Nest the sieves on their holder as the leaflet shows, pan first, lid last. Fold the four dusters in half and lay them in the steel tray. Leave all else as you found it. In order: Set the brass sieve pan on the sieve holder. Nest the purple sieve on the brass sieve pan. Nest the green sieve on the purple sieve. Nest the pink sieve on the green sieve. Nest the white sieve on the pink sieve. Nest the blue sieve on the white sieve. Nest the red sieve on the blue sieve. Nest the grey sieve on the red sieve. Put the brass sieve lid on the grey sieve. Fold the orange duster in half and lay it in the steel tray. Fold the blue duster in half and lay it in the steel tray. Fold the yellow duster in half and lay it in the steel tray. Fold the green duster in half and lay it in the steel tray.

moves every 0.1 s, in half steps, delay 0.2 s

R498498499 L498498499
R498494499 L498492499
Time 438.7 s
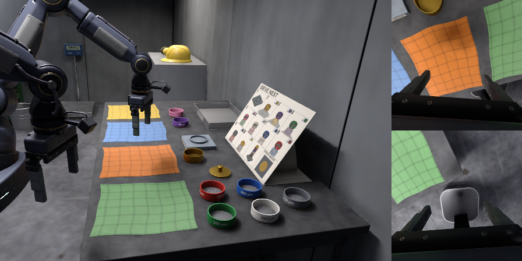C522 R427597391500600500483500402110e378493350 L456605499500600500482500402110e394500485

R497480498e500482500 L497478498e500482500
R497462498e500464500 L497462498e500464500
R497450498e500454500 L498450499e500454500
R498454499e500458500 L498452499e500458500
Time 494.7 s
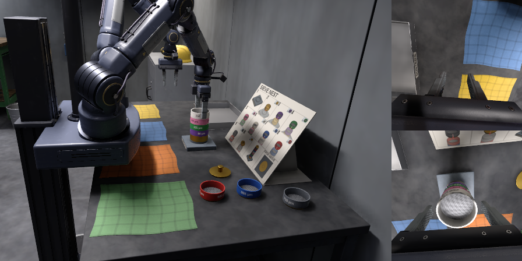C522 R509603552500600500522500403101e482497494 L471592615500600499403500478044e418480592

R524450436
R535472413
R537490404
R537500404
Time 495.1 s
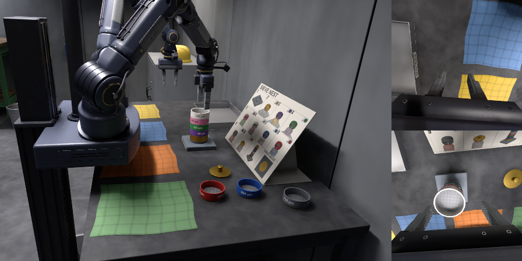C522 R513592543500600501522501403101e481491483 L471592615500600499403500478044e418480592

R540500402
R539500406
R539506404
R539516406
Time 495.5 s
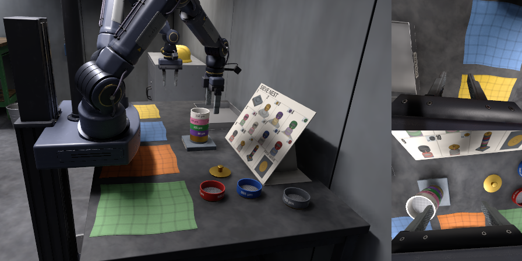C522 R521592524500600501522501403101e482488471 L471592615500600499403500478044e418480592

R536526410
R536536412
R534540411
R533542413
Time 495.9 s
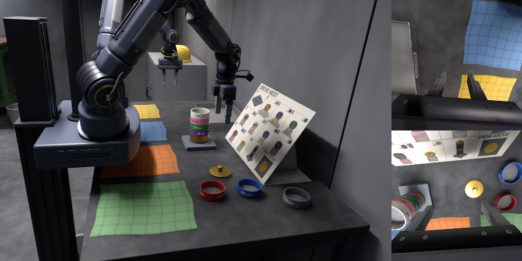C522 R530596505500600501522501403101e485489461 L471592615500600499403500478044e418480592

R535542413
R536542412
R535540415
R535542413
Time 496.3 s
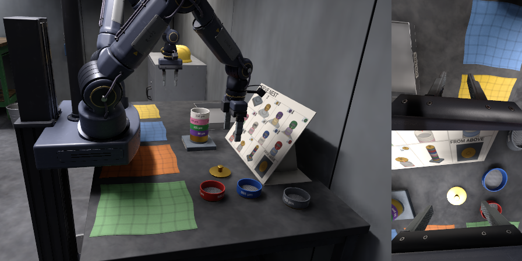C522 R537605487500600501522501403101e490494454 L471592615500600499403500478044e418480592

R535544413
R532548417
R531552425
R522558445
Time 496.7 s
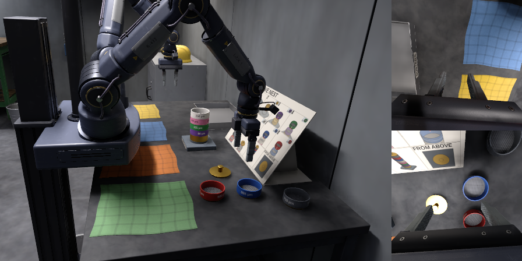C522 R545614469499600501522501403101e496500446 L471592615500600499403500478044e418480592

R511560470
R503550488
R499536496
R498518500
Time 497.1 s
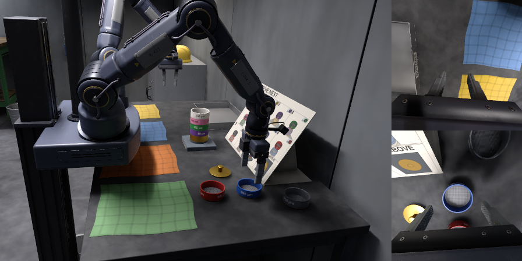C522 R549627459499600501522501403101e502508443 L471592615500600499403500478044e418480592

hold
hold
hold
hold
R500500502
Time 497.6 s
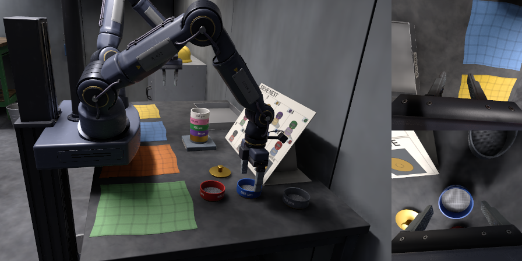C522 R549630459500600500522500403101e503510444 L471592615500600499403500478044e418480592

hold
R498498502
hold
R498498500
hold
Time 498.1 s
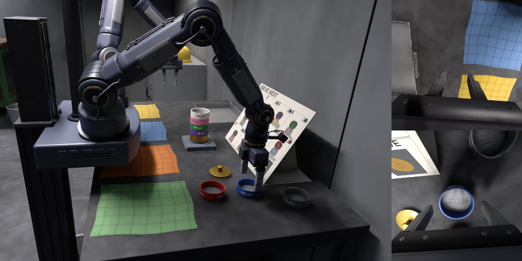C522 R549630459500600500522500403101e503510444 L471592615500600499403500478044e418480592

R498504500
R498512500
R500522500
R500532500
R500534500
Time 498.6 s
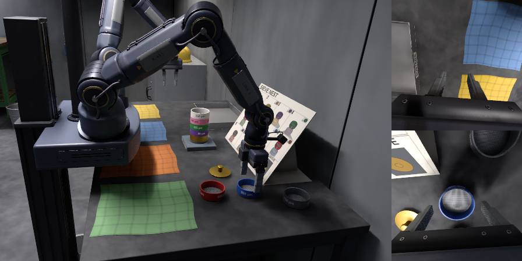C522 R549633460500600500522500403101e504512444 L471592615500600499403500478044e418480592

R500528498
R498516498
hold
R498500500
